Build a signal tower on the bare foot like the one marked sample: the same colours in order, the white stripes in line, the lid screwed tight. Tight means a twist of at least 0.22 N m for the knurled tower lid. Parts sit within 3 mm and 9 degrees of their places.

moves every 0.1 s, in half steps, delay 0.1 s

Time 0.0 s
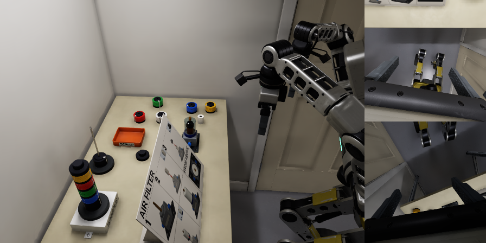C539 R598643474500600500469500405110e651611517 L556633411500600500531500595110e594601355

hold
R500498500 L500498500
R500490500e500490500 L500490500e500490500
R500480500e500478500 L500480500e500478500
R500470500e500468500 L500470500e500468500
R500464500e500462500 L500464500e500462500
R500456500e499458498 L500454500e501458502
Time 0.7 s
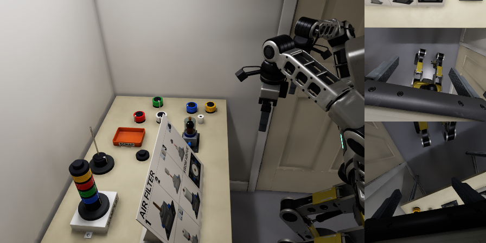C539 R598639474500600500469500405110e651607517 L556628411500600500531500595110e595597355

R500448500e499456496 L500446500e499458504
R500452500e499458498 L500452500e499460503
R500458500e500460500 L500460500e500460500
R500460500e500460500 L500462500e500460500
R500460500e500460500 L500460500e500460500
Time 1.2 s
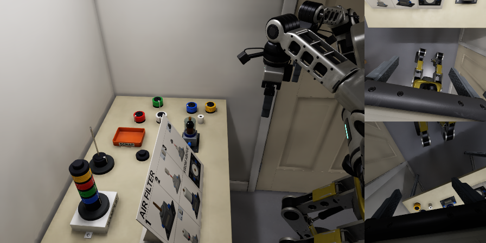C539 R598626474500600500469500405110e651595517 L556616411500600500531500595110e594585355

R500462500e501460502 L500462500e499460498
R500460500e500460500 L500460500e500458500
R500458500e500460500 L500458500e500460500
R500460500e500460500 L500460500e500460500
R500460500e500460500 L500460500e500460500
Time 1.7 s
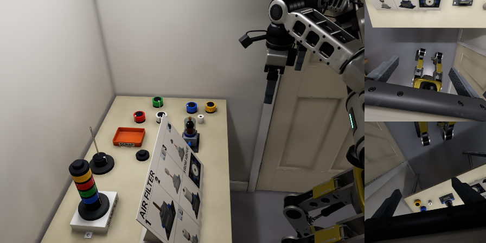C539 R598615474500600500469500405110e651584517 L556604411500600500531500595110e595574355

R500462500e500460500 L500462500e500460500
R500460500e500460500 L500460500e500460500
R500462500e501460502 L500462500e499460498
R500458500e500460500 L500458500e500458500
R500460500e500460500 L500458500e500460500
